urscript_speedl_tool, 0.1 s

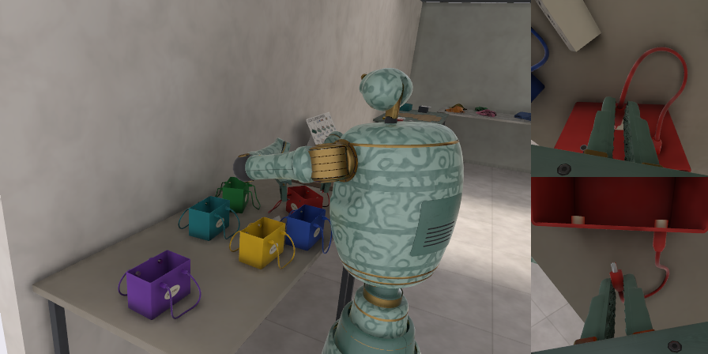R 291 577 1628, -12 99 -11, -65 1 76, 11. L 111 593 1540, 15 99 3, -22 0 97, 11. Base. Camera 688, 2 31 95, 100 -6 0

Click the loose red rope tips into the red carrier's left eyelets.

speedl(in_tool([0.027, -0.010, 0.037, -0.12, 0.00, 0.73]), a=5) # right
rq_move(255) # right
speedl(in_tool([-0.027, -0.001, -0.005, -0.08, 0.00, -0.50]), a=5) # left
rq_move(255) # left
set_base([0.000, 0.000, 0.00])
